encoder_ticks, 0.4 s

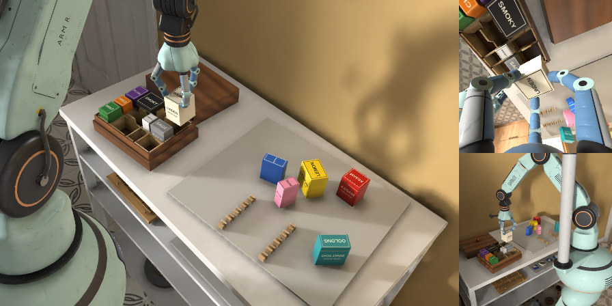R joints -24 34 104 -4 38 79, 453 205 165, 0 -1 -100, 62 -78 1, 53, tips 0 -36 146, 27 16 146, -32 17 146. Torso joints 322. Base. Camera -69 -485 824, 51 49 -71, 73 -68 5
1770,2434,3234,2008,2485,2943,53,0,-36,146,27,16,146,-32,17,146,322,0,0,2048

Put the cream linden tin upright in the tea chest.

1748,2452,3228,2011,2469,2986,38,0,-22,143,18,10,143,-17,4,140,322,0,0,2048
